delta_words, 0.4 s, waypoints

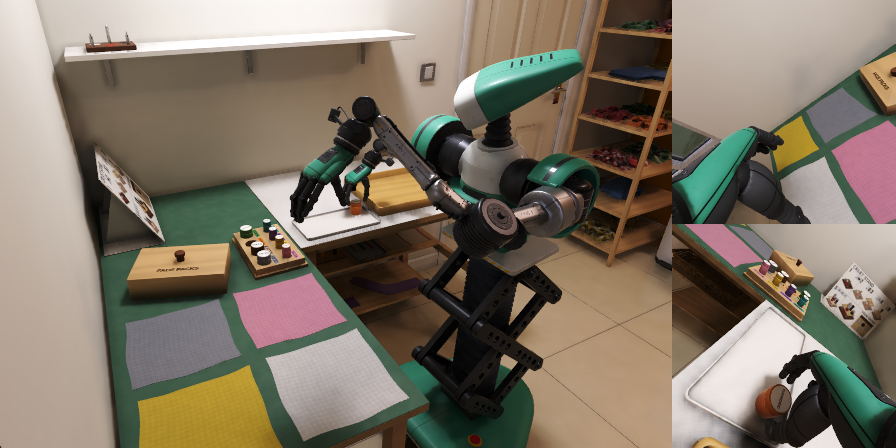R 77 754 1616, 0 100 0, -90 0 -43, 58, tips 15 10 124, 24 83 125, 7 84 125, -10 40 66, -22 39 59. L -35 439 905, 0 100 0, 86 0 50, 96, tips 15 12 123, 21 -106 124, 4 -106 125, -13 -107 122, -28 -104 102. Base. Camera 815, 0 47 88, 100 0 0

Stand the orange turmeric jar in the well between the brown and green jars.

R down 13 near 1 tipaway 0 open 1t500500500i500500500m500500500r500500500l500500500 L right 0 B500500500
